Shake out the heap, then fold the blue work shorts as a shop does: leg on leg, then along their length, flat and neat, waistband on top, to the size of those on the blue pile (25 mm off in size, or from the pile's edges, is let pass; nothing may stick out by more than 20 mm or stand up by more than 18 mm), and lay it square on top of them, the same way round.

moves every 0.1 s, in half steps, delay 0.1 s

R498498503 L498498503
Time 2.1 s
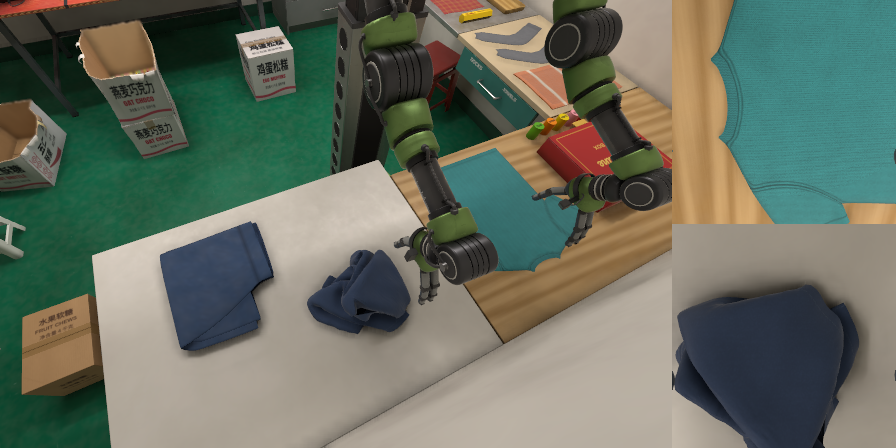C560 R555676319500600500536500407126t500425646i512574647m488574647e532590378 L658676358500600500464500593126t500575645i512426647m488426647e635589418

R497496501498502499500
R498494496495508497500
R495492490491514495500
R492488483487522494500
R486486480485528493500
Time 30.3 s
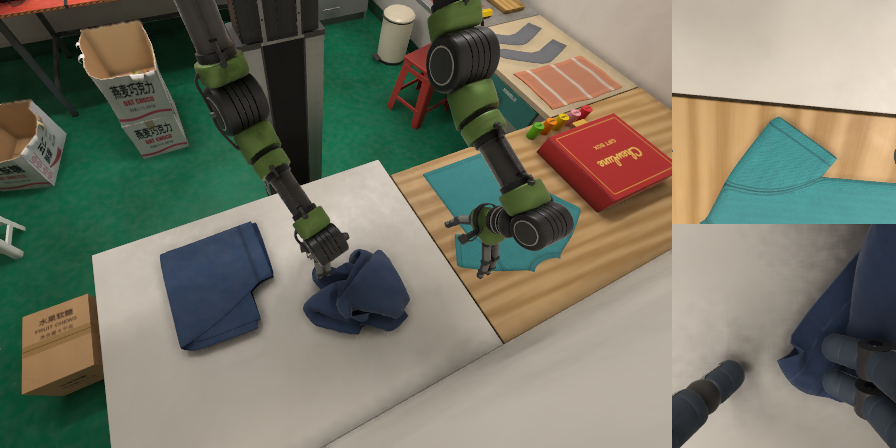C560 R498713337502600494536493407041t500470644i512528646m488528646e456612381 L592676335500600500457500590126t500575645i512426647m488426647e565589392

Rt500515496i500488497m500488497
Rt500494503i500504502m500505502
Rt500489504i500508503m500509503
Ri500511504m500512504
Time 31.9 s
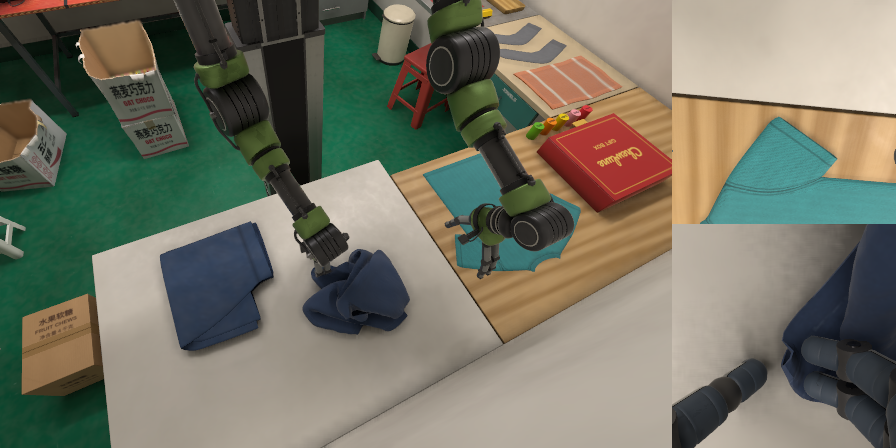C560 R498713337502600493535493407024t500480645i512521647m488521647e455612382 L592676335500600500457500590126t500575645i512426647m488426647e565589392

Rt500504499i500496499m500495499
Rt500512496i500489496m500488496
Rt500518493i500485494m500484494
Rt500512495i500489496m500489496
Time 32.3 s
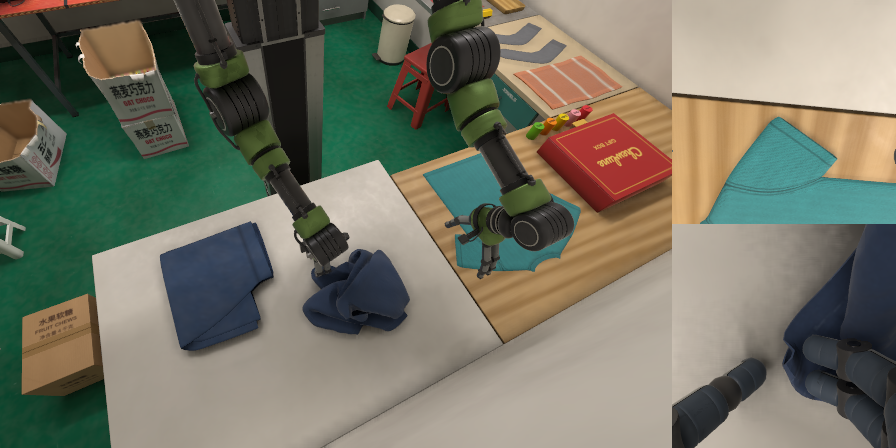C560 R498713337502600493535493407012t500486643i512515645m488515645e455612382 L592676335500600500457500590126t500575645i512426647m488426647e565589392

Rt500492503i500505502m500505502
Rt500486506i500509505m500509504
Rt500493504i500506503m500505503
Rt500503500i500500501m500499501
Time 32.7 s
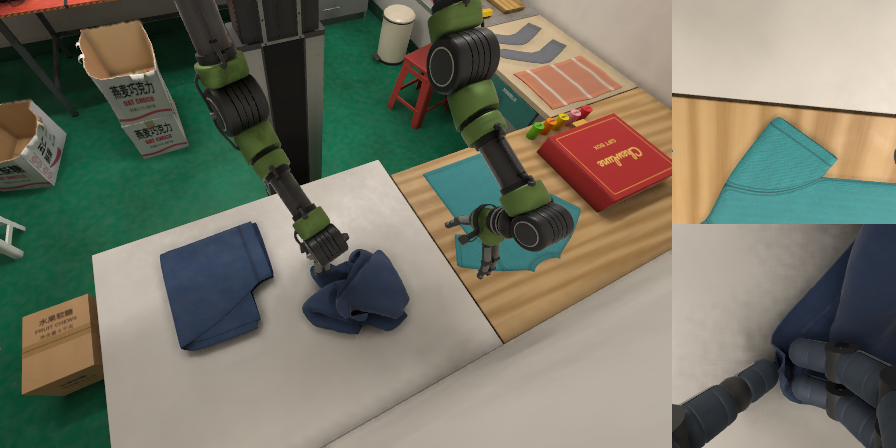C560 R498713337502600493535493407013t500485644i512514646m488515646e455612382 L592676335500600500457500590126t500575645i512426647m488426647e565589392

Rt500509497i500495498m500494498
Rt500509497i500494498m500493498
Rt500496501i500502501m500502501
Rt500492503i500505502
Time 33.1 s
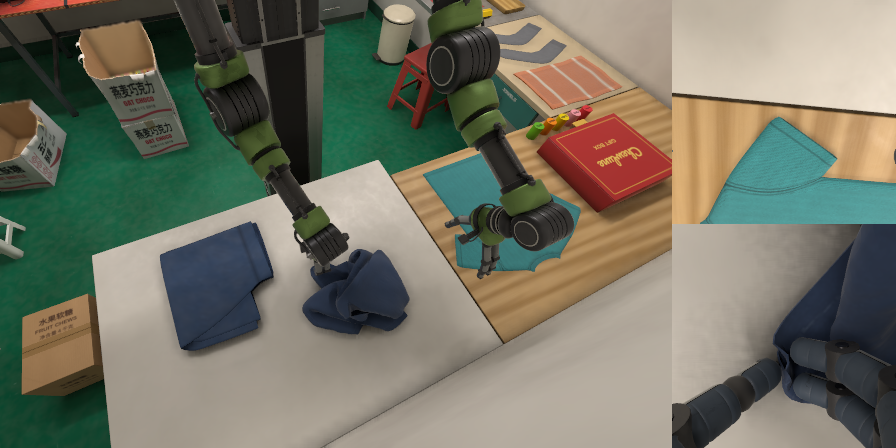C560 R498713337502600493535493407002t500492642i512511644m488511645e455612382 L592676335500600500457500590126t500575645i512426647m488426647e565589392

Rt500499503i500500502m500499502
Rt500501502
Rt500503501
Rt500504500i500496500m500496500
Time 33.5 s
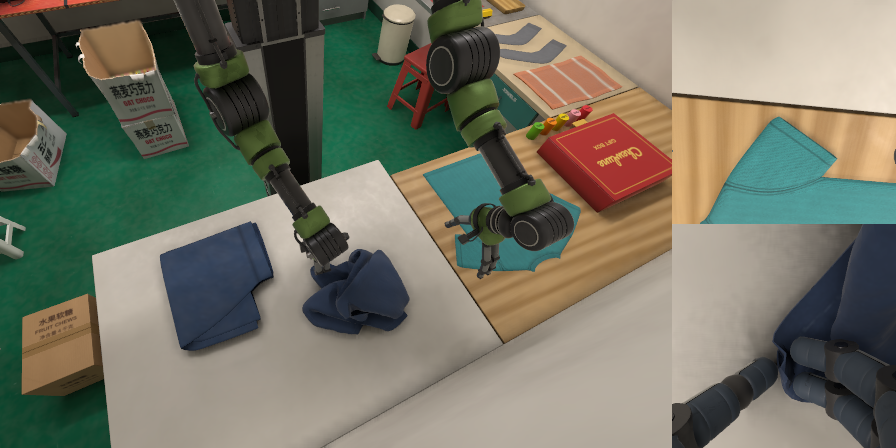C560 R498713337502600493535493407006t500488645i512512646m488512646e455612382 L592676335500600500457500590126t500575645i512426647m488426647e565589392

Rt500505500i500496500m500495500
Rt500505500
Rt500505500i500496500m500495500
Rt500506500m500501500
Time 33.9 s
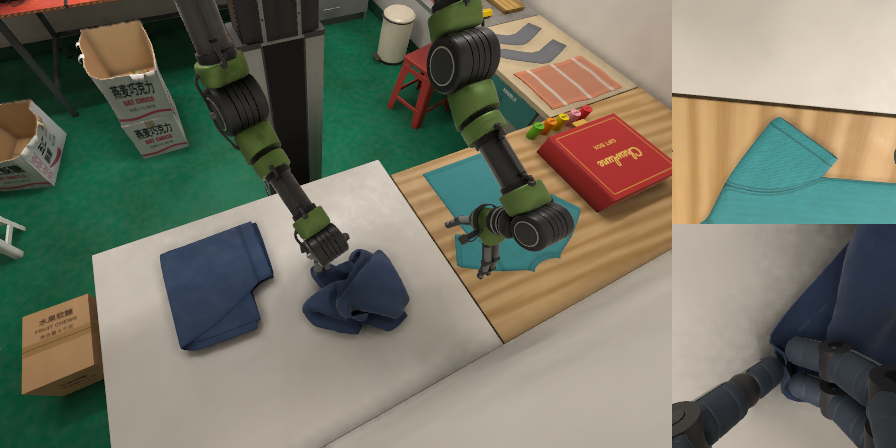C560 R498712337502600493535492407001t500492646i512510646m488510647e455612382 L592676335500600500457500590126t500575645i512426647m488426647e565589392

Rt500501499i500495500m500500499
Rt500503498i500498499m500497499
Rt500514493i500489496m500487496
Rt500525486i500482491m500479491
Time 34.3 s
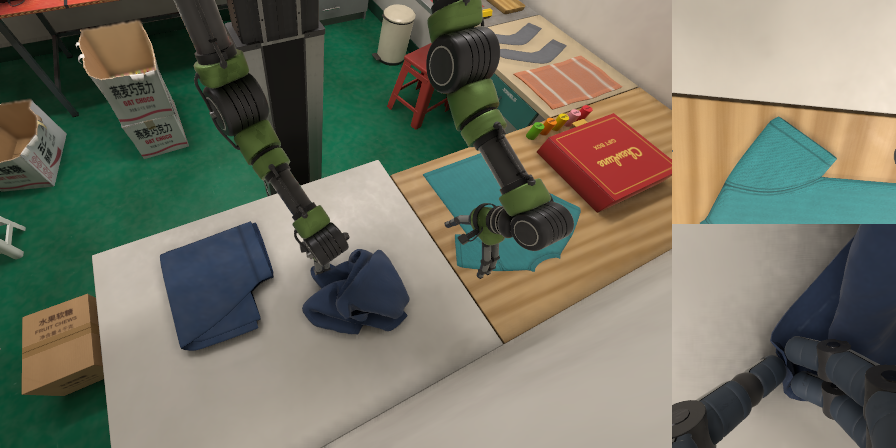C560 R498712337503600493535492407000t500492646i512509647m488510647e455612382 L592676335500600500457500590126t500575645i512426647m488426647e565589392

Rt500531479i500476487m500474487
Rt500529480
hold
Rt500527482
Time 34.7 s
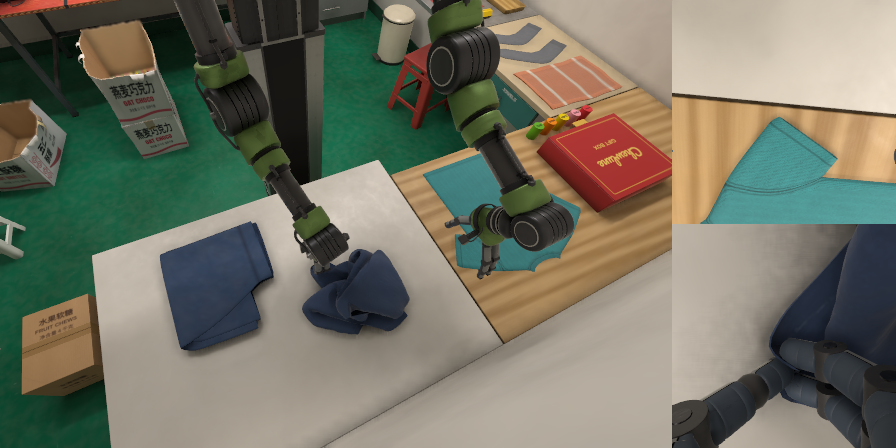C560 R498713337502600493535492407000t500497644i512507645m488507646e455612382 L592676335500600500457500590126t500575645i512426647m488426647e565589392

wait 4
R498496503
R499488502
R502476501
R504464498t500526482
R505454496
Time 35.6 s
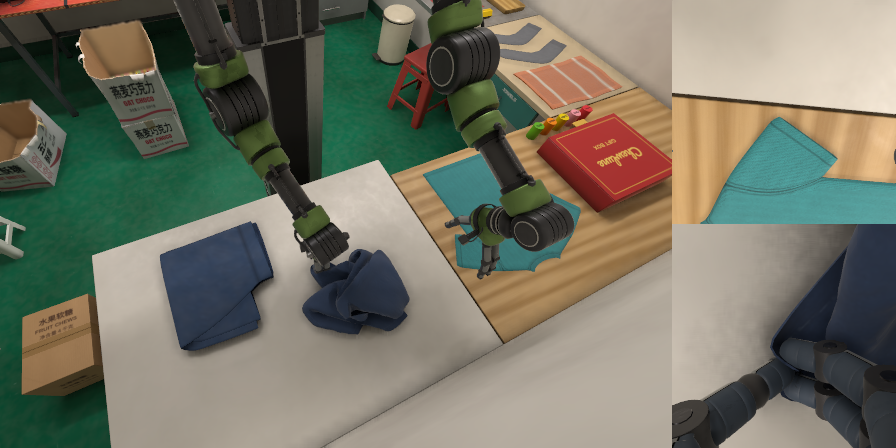C560 R499711337502600493535493407000t500497644i512507645m488506646e454612383 L592676335500600500457500590126t500575645i512426647m488426647e565589392

R506448494497500498500
R507448492490500497500
R511448490484498495500
R514448488481498493500
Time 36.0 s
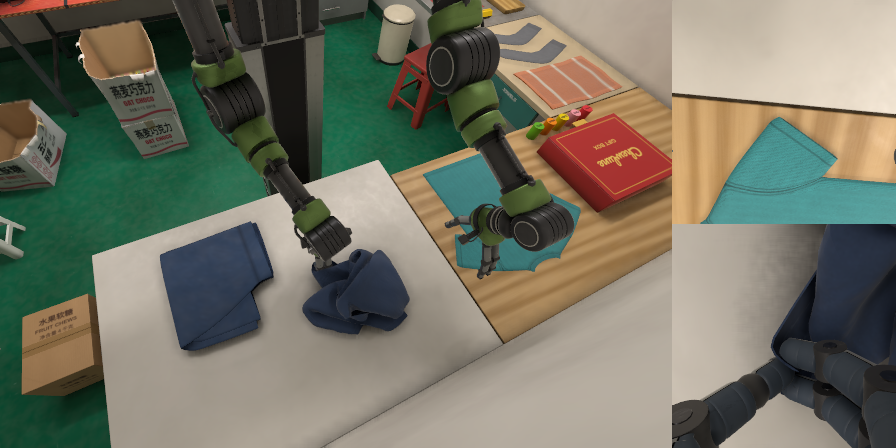C560 R500702336504599490535490407000t500497644i512506645m488505645e451614387 L592676335500600500457500590126t500575645i512426647m488426647e565589392

R514448488479498492500
R514450488477498491500
R514450488477498491500
R516450486477498491500
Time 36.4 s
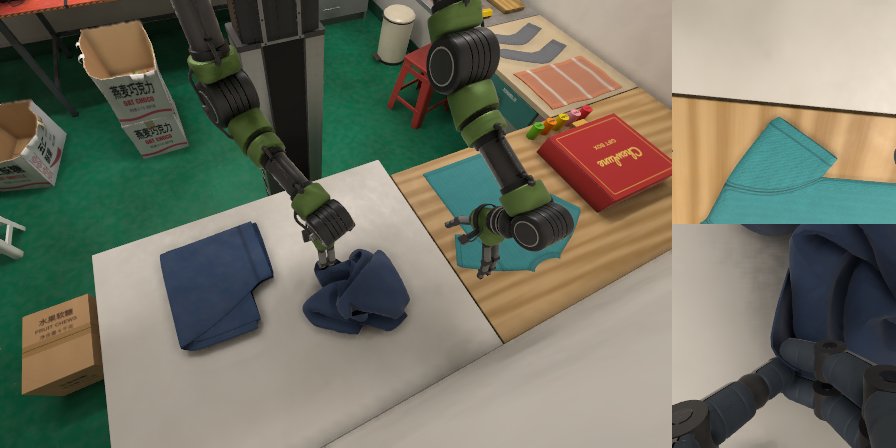C560 R503694333508597478536477410000t500497644i512506645m488505645e447615392 L592676335500600500457500590126t500575645i512426647m488426647e565589392

R516450486479498492500
R514454488479498492500i500479489
R513458489481498493500
R510466492485498493500
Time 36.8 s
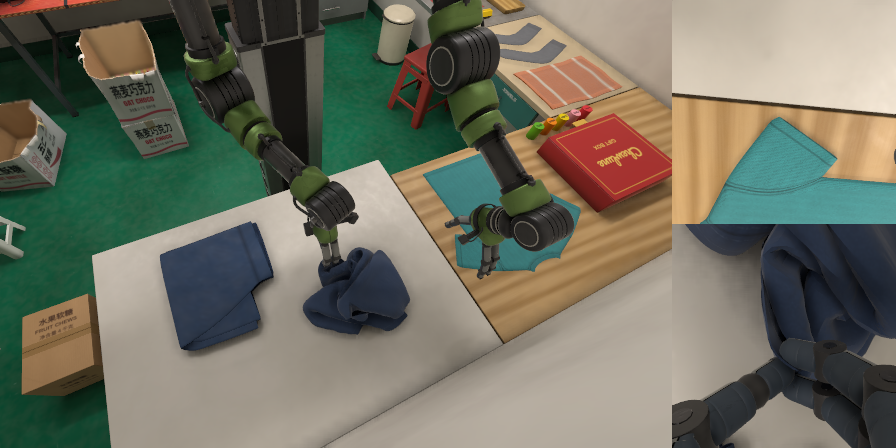C560 R505686330513593467535464414000t500497644i512506645m488505645e444616396 L592676335500600500457500590126t500575645i512426647m488426647e565589392

R508474495489498495500
R504482498
hold
R499496502498500499500
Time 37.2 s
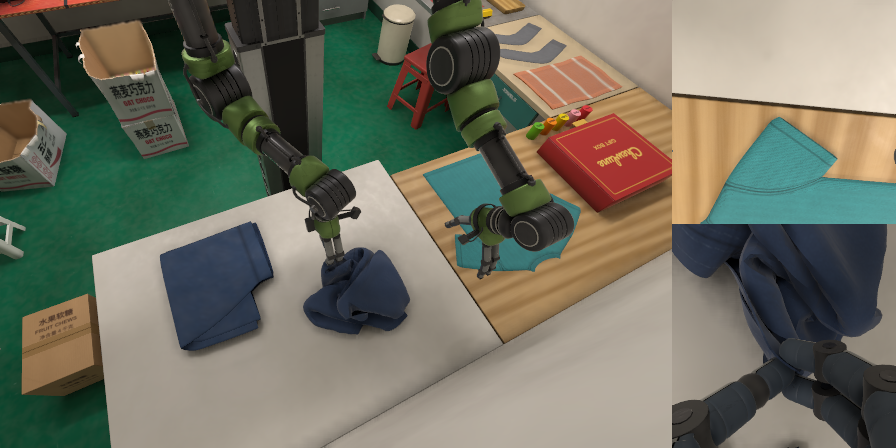C560 R507681329516591461535458416000t500497644i512506645m488505645e443616397 L592676335500600500457500590126t500575645i512426647m488426647e565589392

hold
hold
hold
hold
hold
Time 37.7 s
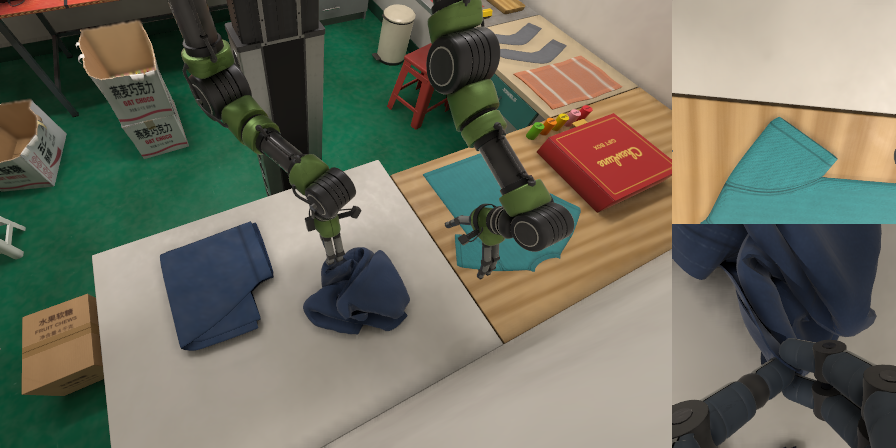C560 R507681329516591461535458416000t500497644i512506645m488505645e443616397 L592676335500600500457500590126t500575645i512426647m488426647e565589392

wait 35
R500496500
R503486499497500498500
R507470497492500493500
R509450496487500490500
R513432494482498487500
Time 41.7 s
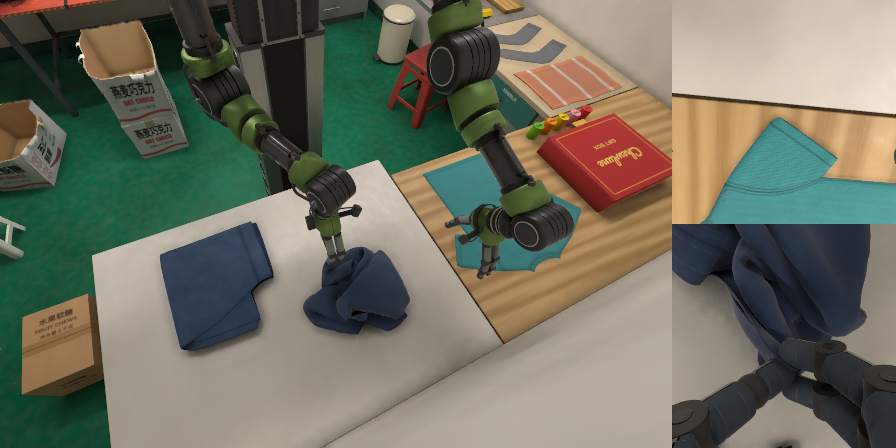C560 R508678328519589458534454418000t500497644i512506645m488505645e442616399 L592676335500600500457500590126t500575645i512426647m488426647e565589392

R518416490480498483500
R521406489476496481500
R523402488475498480500
R523400488475498480500
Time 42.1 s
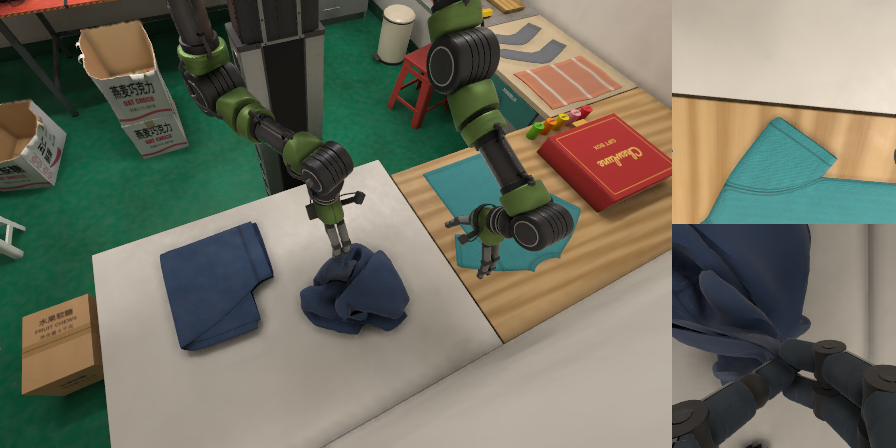C560 R512663326528581448530441425000t500497644i512506645m488505645e439617402 L592676335500600500457500590126t500575645i512426647m488426647e565589392

R524398487475498480500
R524398487475496480500
R524398487475496480500
R523400488475498480500
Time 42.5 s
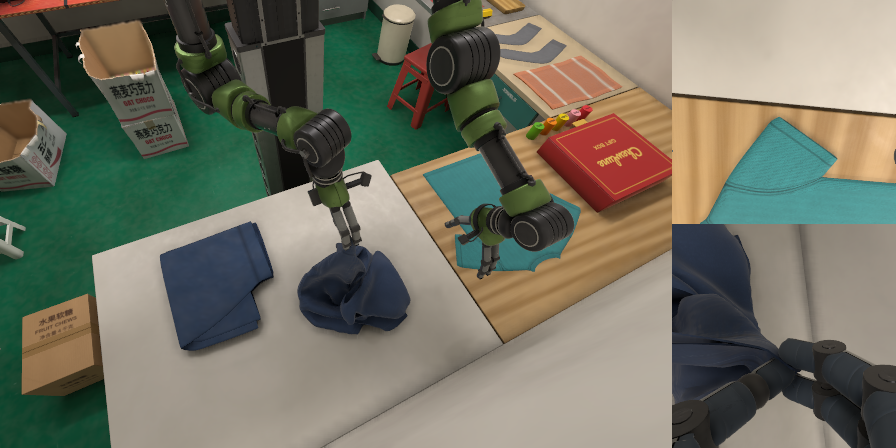C560 R516646324538569438523428435000t500497644i512506645m488505645e437617403 L592676335500600500457500590126t500575645i512426647m488426647e565589392

R522398487473498479500
R522398487473498479500
R522398487475496480500
R521398489477496479500
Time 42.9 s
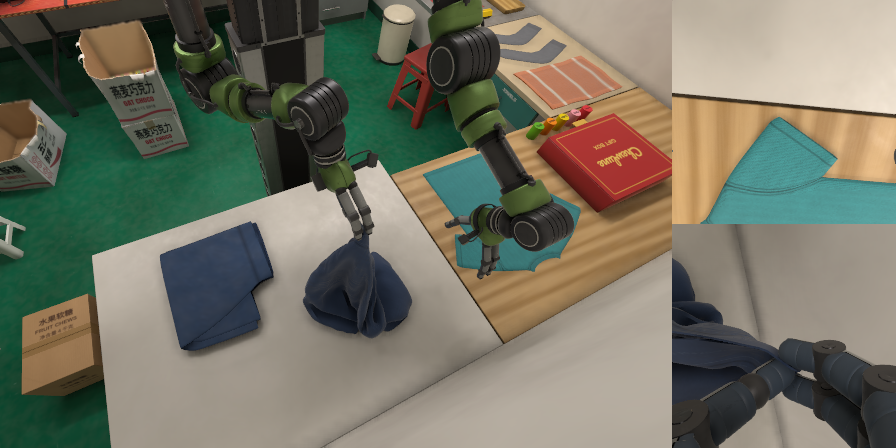C560 R520628321546554429515417446000t500497644i512506645m488505645e437617404 L592676335500600500457500590126t500575645i512426647m488426647e565589392

R517398492482496480500
R513396494486496480500
R510394495489496479500
R509394496491494480500
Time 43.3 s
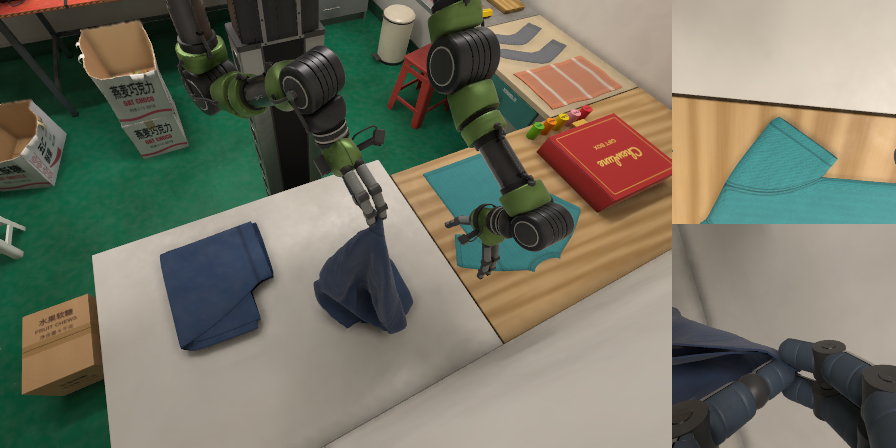C560 R524611319553542426506411454000t500497644i512506645m488505645e439616402 L592676335500600500457500590126t500575645i512426647m488426647e565589392

R508394495491494480500
R508394495491494480500
R508394495491494480500
R509394496492494479500
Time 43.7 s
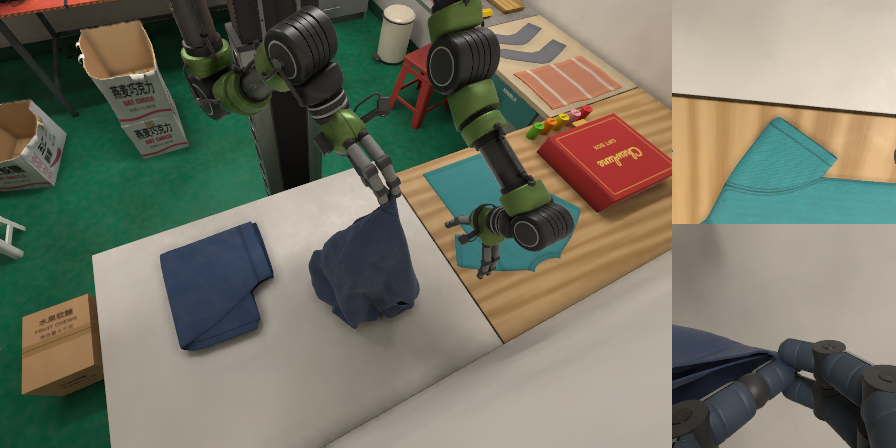C560 R525593318560532427498409458000t500497644i512506645m488505645e444616397 L592676335500600500457500590126t500575645i512426647m488426647e565589392

R508394495492494479500
R508394495492496479500
R508394495491496480500
R509394496491494480500
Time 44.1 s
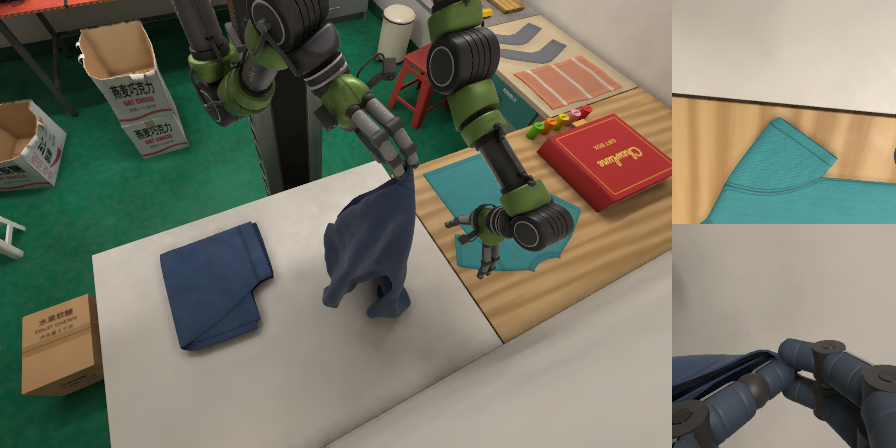C560 R527576317565521427488408462000t500497644i512506645m488505645e450614390 L592676335500600500457500590126t500575645i512426647m488426647e565589392

R509394496491494480500
R509394496492494479500
R508400495493494481500
R507410497494496482500
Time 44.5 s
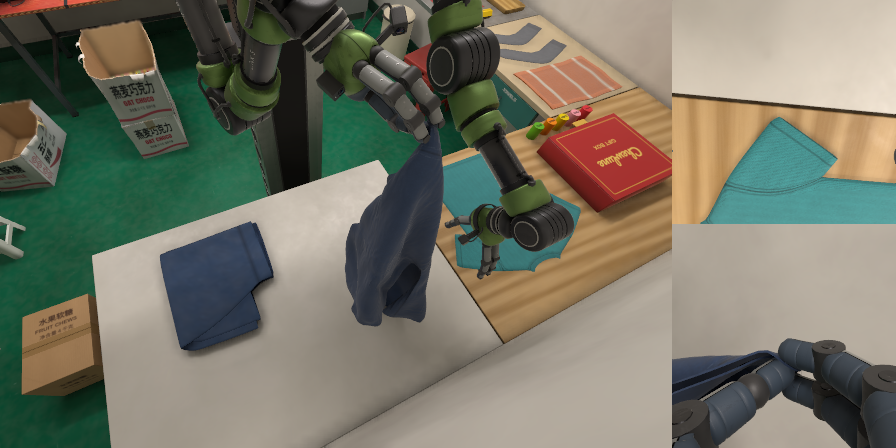C560 R529558316570511429479409465000t500497644i512506645m488505645e458611381 L592676335500600500457500590126t500575645i512426647m488426647e565589392

R504426498494496487500
R503442499495498490500
R500464500495498492500
hold
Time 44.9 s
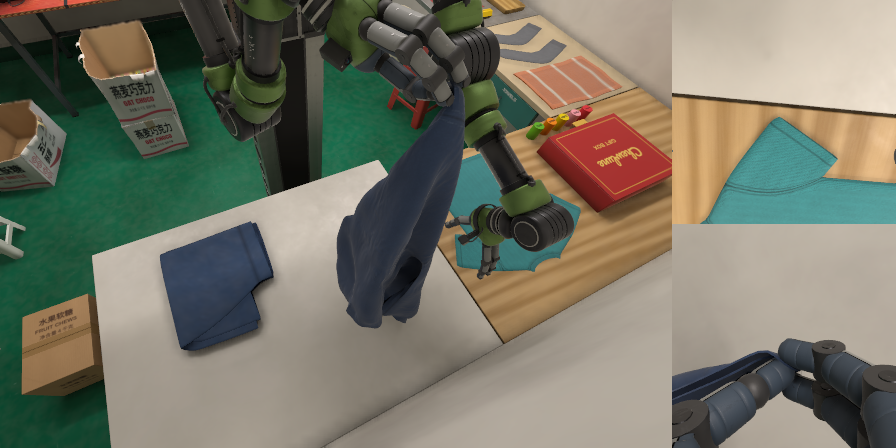C560 R530548315571504430474409467000t500497644i512506645m488505645e463608375 L592676335500600500457500590126t500575645i512426647m488426647e565589392

hold
hold
hold
hold
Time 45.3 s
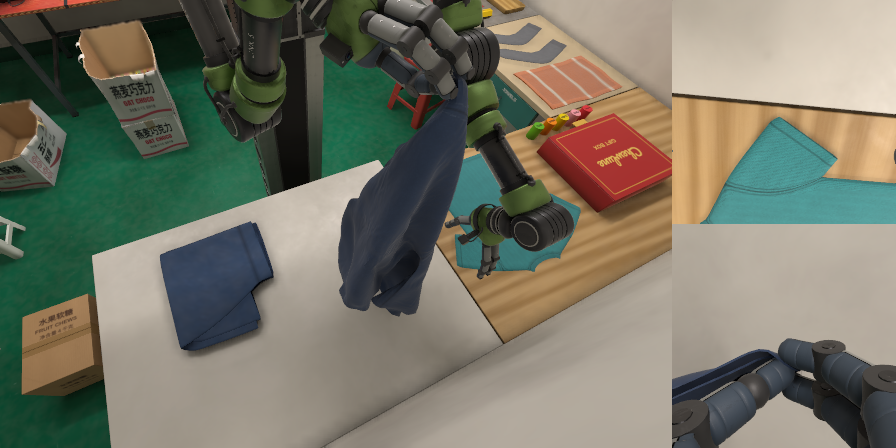C560 R530547315572503430473409468000t500497644i512506645m488505645e462608375 L592676335500600500457500590126t500575645i512426647m488426647e565589392

hold
hold
hold
hold
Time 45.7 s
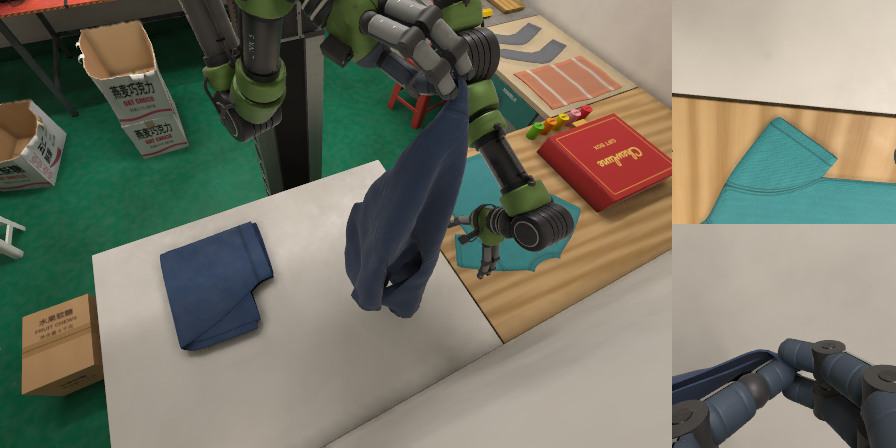C560 R530547315572503430473409468000t500497644i512506645m488505645e462608375 L592676335500600500457500590126t500575645i512426647m488426647e565589392

hold
hold
hold
hold
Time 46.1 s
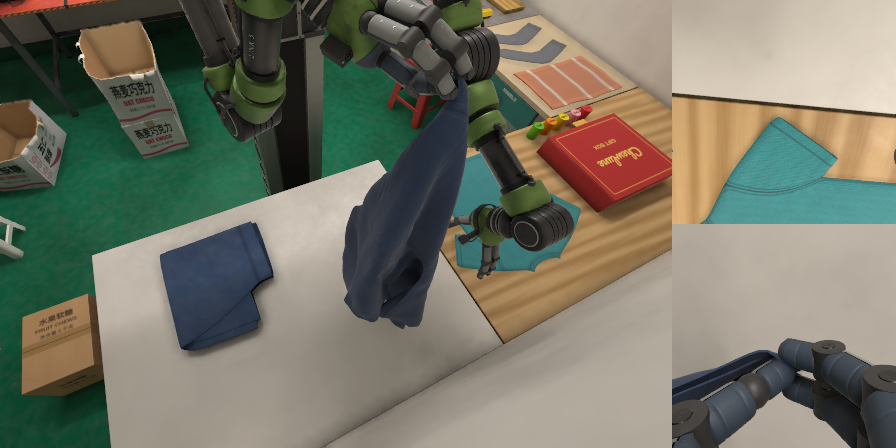C560 R530547315571503430473409468000t500497644i512506645m488505645e462608375 L592676335500600500457500590126t500575645i512426647m488426647e565589392

hold
hold
hold
hold
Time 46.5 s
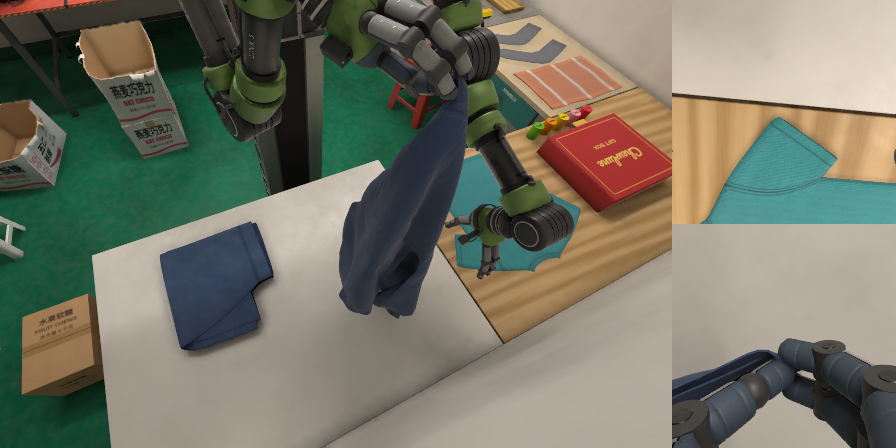C560 R530547315572503430473409468000t500497644i512506645m488505645e462608375 L592676335500600500457500590126t500575645i512426647m488426647e565589392

hold
hold
hold
hold
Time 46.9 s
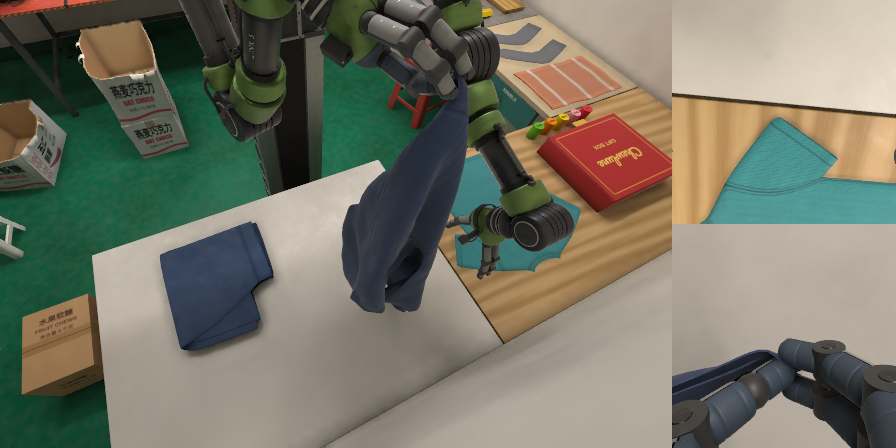C560 R530547315572503430473409468000t500497644i512506645m488505645e462608375 L592676335500600500457500590126t500575645i512426647m488426647e565589392

hold
hold
hold
hold
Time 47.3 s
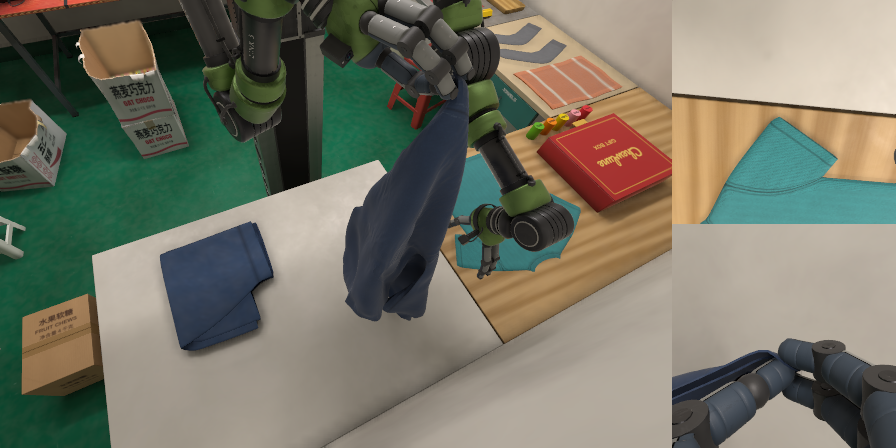C560 R530547315572503430473409468000t500497644i512506645m488505645e462608375 L592676335500600500457500590126t500575645i512426647m488426647e565589392

hold
hold
hold
hold
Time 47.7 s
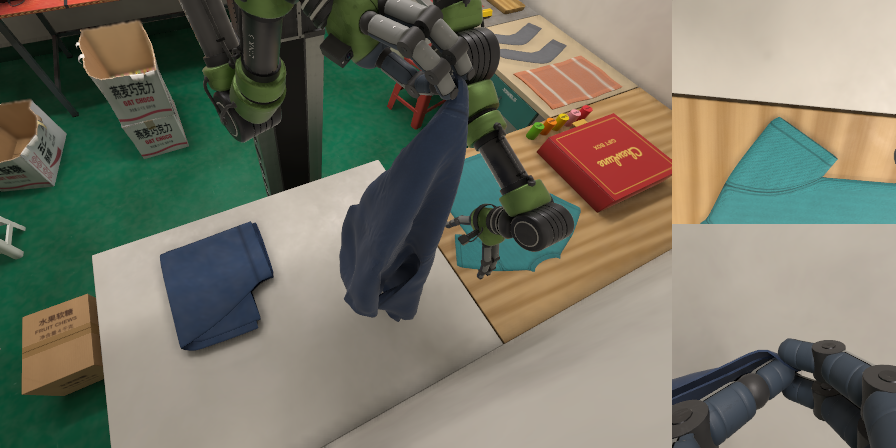C560 R530547315572503430473409468000t500497644i512506645m488505645e462608375 L592676335500600500457500590126t500575645i512426647m488426647e565589392

hold
hold
hold
hold
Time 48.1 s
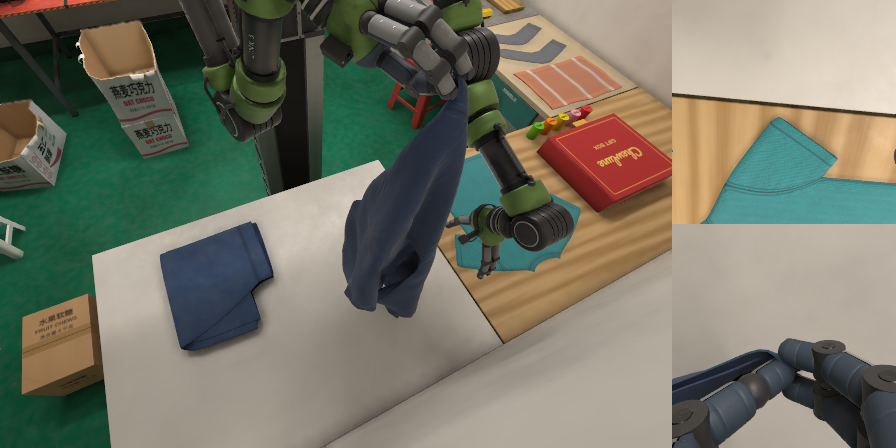C560 R530547315572503430473409468000t500497644i512506645m488505645e462608375 L592676335500600500457500590126t500575645i512426647m488426647e565589392

hold
hold
hold
hold
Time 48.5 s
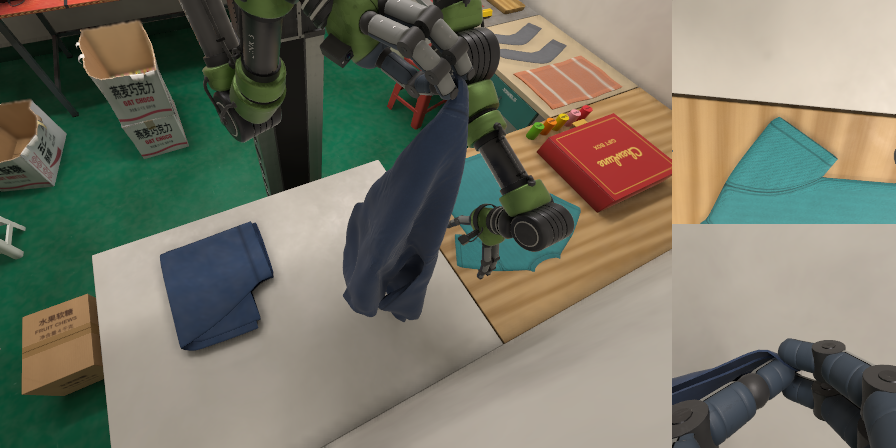C560 R530547315572503430473409468000t500497644i512506645m488505645e462608375 L592676335500600500457500590126t500575645i512426647m488426647e565589392

hold
hold
hold
hold
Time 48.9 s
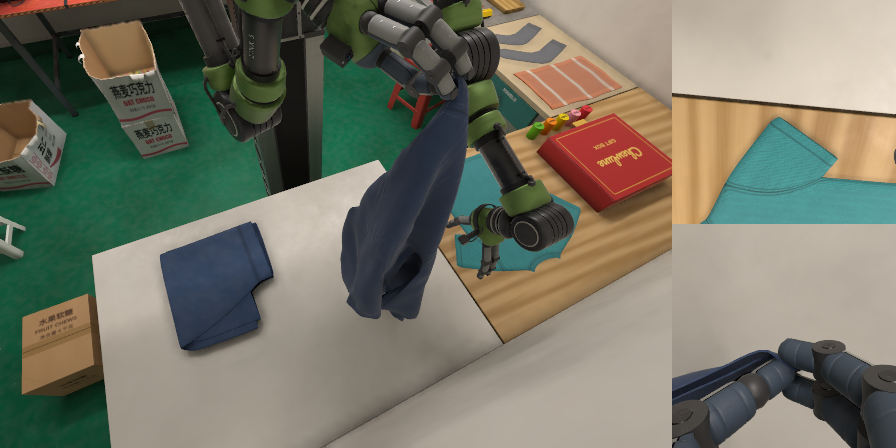C560 R530547315572503430473409468000t500497644i512506645m488505645e462608375 L592676335500600500457500590126t500575645i512426647m488426647e565589392

hold
hold
hold
hold
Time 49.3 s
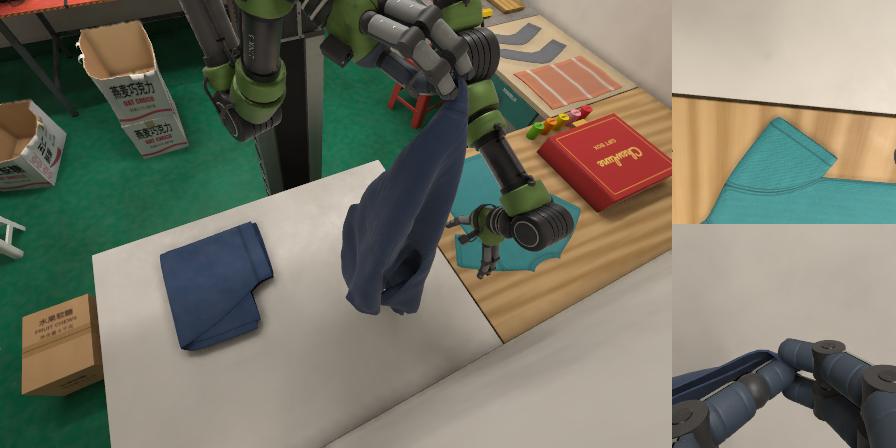C560 R530547315572503430473409468000t500497644i512506645m488505645e462608375 L592676335500600500457500590126t500575645i512426647m488426647e565589392

hold
hold
hold
hold
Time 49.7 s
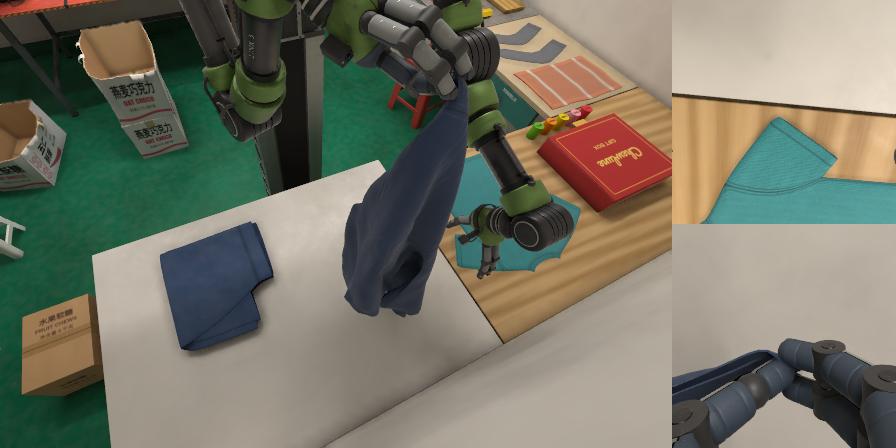C560 R530547315572503430473409468000t500497644i512506645m488505645e462608375 L592676335500600500457500590126t500575645i512426647m488426647e565589392

hold
hold
hold
hold
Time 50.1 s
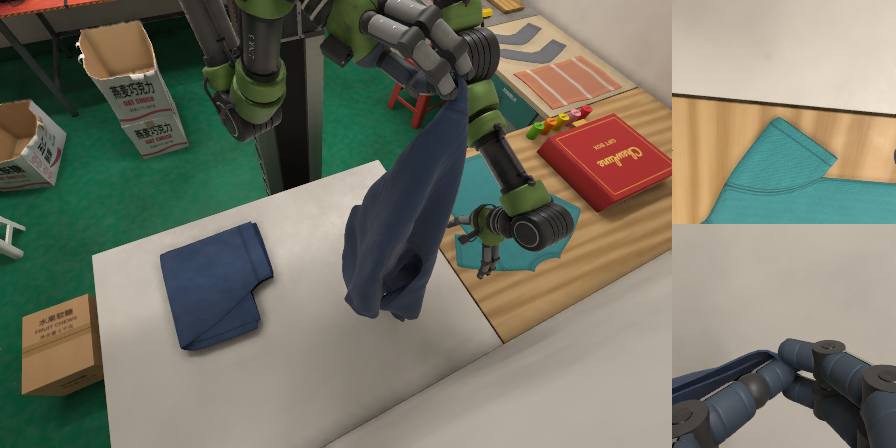C560 R530547315572503430473409468000t500497644i512506645m488505645e462608375 L592676335500600500457500590126t500575645i512426647m488426647e565589392

hold
hold
hold
hold
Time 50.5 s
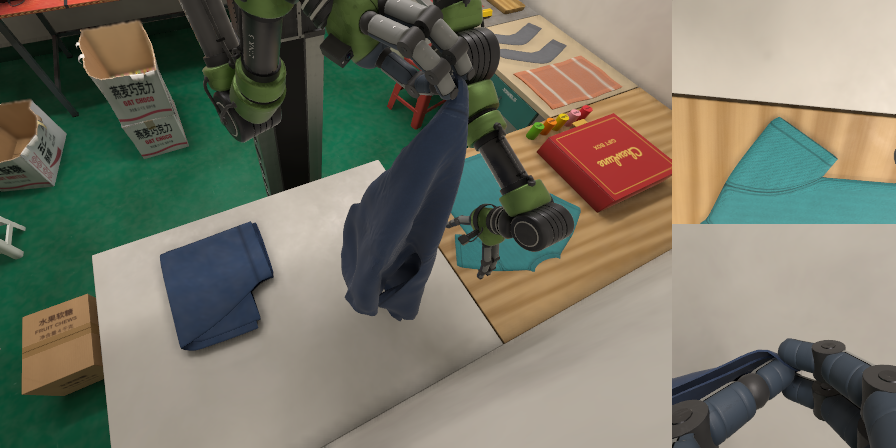C560 R530547315572503430473409468000t500497644i512506645m488505645e462608375 L592676335500600500457500590126t500575645i512426647m488426647e565589392

hold
hold
hold
hold
